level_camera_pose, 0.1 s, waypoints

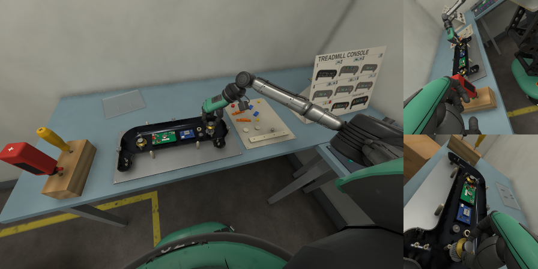R 49 456 420, 0 100 -2, -100 0 2, 9, tips 15 29 124, 16 61 125, 7 45 63, -10 43 56, -22 42 51. L -522 293 96, 0 100 -1, -87 0 -49, 16, tips 17 -25 107, 17 -68 108, 6 -43 74, -10 -41 66, -21 -39 59. Base. Head -15 47. Camera 516, 2 79 62, 100 -2 0
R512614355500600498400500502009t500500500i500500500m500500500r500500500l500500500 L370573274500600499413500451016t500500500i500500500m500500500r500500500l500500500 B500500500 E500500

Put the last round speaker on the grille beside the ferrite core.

R512616355500600498400500502000t501511497i500490497r500499501l501499501 L369573274500600499413500451016i500500501 B500499500 E502500
